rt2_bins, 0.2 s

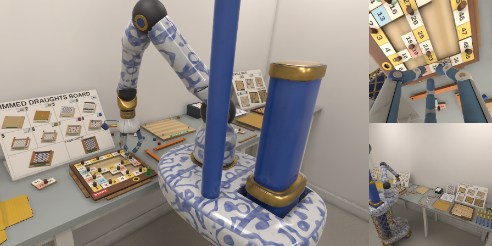R 402 134 75, 0 1 -100, 60 -80 -1, 25, tips 0 -20 147, 18 10 147, -17 10 147. Base. Camera -388 562 542, 68 -64 -36, -67 -74 3

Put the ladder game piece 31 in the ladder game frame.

0 117 87 128 126 128 102 211 128 128 128 128 128 128 128 128 128 128 128 128
